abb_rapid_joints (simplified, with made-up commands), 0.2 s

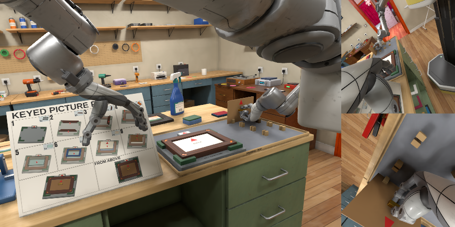R joints 40 78 -89 115 -14 -57 -59, 603 -447 934, 96 -27 3, 3 0 -100, 7, tips 17 40 134, 26 62 135, 7 63 134, -10 44 67. L joints 72 100 -79 123 133 -57 -69, 447 365 1068, 0 0 -100, 5 100 0, 104, tips 7 24 126, 25 -126 126, 7 -127 126, -12 -127 123. Torso joints 797. Base. Camera -61 605 1266, 74 -61 -26, -65 -76 -7
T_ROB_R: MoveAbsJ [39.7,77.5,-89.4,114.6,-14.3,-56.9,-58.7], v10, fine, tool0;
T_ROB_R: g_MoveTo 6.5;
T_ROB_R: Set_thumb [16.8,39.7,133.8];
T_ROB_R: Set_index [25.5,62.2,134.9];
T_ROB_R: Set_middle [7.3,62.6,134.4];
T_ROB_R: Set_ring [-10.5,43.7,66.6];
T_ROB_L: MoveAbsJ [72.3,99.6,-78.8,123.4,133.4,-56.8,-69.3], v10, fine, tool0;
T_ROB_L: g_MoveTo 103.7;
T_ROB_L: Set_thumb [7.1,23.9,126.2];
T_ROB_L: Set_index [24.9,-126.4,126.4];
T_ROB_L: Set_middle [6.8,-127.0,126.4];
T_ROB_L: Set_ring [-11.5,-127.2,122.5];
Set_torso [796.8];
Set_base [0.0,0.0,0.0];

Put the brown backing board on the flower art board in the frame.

T_ROB_R: MoveAbsJ [39.6,77.5,-89.4,114.5,-14.3,-56.8,-58.7], v10, fine, tool0;
T_ROB_R: g_MoveTo 0.0;
T_ROB_R: Set_thumb [19.2,63.3,124.3];
T_ROB_R: Set_index [23.3,50.5,130.2];
T_ROB_R: Set_middle [6.1,51.8,129.5];
T_ROB_R: Set_ring [-10.5,43.7,63.6];
T_ROB_L: g_MoveTo 103.3;
T_ROB_L: Set_thumb [7.1,24.8,126.2];
T_ROB_L: Set_index [25.4,-126.5,125.6];
T_ROB_L: Set_middle [6.8,-126.9,126.4];
T_ROB_L: Set_ring [-11.4,-128.0,122.3];
Set_base [0.0,-0.1,0.0];
